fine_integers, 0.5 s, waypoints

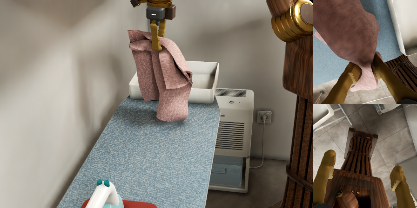R 365 16 1194, 0 0 -100, 0 -100 0, 100. L 264 559 1129, 6 4 -100, 60 -80 0, 12. Camera -731 1180 1566, 75 -46 -48, -54 -84 -4
36460,1637,119401,31376,13,-21,10000,26363,55861,112895,-29593,-9911,-1071,1153

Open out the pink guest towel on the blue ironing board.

36467,1647,119404,31392,13,-5,10000,26391,55939,112905,-29454,-9993,-1052,631
